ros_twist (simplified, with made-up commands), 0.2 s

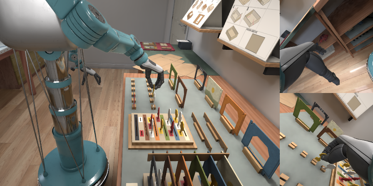R 455 -199 941, 6 -1 -100, 98 -16 6, 0, tips 15 39 124, 21 54 125, 5 55 126. L 145 310 718, -1 0 -100, -100 0 1, 96, tips 15 12 123, 21 -106 124, 4 -106 125. Base. Camera 211 -911 1317, 21 85 -49, 98 -21 5

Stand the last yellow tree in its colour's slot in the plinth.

right_twist: {linear: {x: 0.000, y: 0.001, z: 0.004}, angular: {x: 0.00, y: 0.00, z: 0.00}}
right_gripper: {position: 0.000}
right_thumb: {thumb_x: 0.000, thumb_y: 0.000, thumb_z: 0.000}
right_index: {index_x: 0.000, index_y: 0.000, index_z: 0.000}
right_middle: {middle_x: 0.000, middle_y: 0.000, middle_z: 0.000}
left_twist: {linear: {x: 0.000, y: 0.000, z: 0.000}, angular: {x: 0.00, y: 0.00, z: 0.00}}
left_gripper: {position: 0.096}
left_thumb: {thumb_x: 0.000, thumb_y: 0.000, thumb_z: 0.000}
left_index: {index_x: 0.000, index_y: 0.000, index_z: 0.000}
left_middle: {middle_x: 0.000, middle_y: 0.000, middle_z: 0.000}
cmd_vel: {linear: {x: 0.000, y: 0.000}, angular: {z: 0.00}}
